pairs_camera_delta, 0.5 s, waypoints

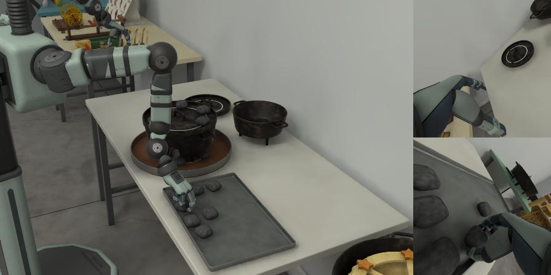R -75 215 1561, 0 89 46, 76 30 -57, 40, tips 13 13 105, 20 66 105, 5 66 105, -8 34 53. L -383 -407 2133, 0 88 47, -77 30 -56, 81, tips 12 10 103, 20 -88 105, 5 -90 106, -9 -34 55. Base. Camera 1675, 0 -89 -46

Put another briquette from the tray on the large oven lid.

R: position x=-1 y=-45 z=-9 rotation rx=-0.1 ry=-2.0 rz=-1.1 grip=-15 thumb thumb_x=+2 thumb_y=+20 thumb_z=-5 index index_x=-1 index_y=-11 index_z=-2 middle middle_x=+0 middle_y=-11 middle_z=-3 ring ring_x=+0 ring_y=+0 ring_z=-3 | L: position x=+1 y=+0 z=-1 thumb thumb_x=+0 thumb_y=+0 thumb_z=+0 index index_x=+0 index_y=-1 index_z=+0 middle middle_x=+0 middle_y=+0 middle_z=+0 ring ring_x=+0 ring_y=+0 ring_z=+0 | base forward=+0 left=+0 turn_left=+0.0
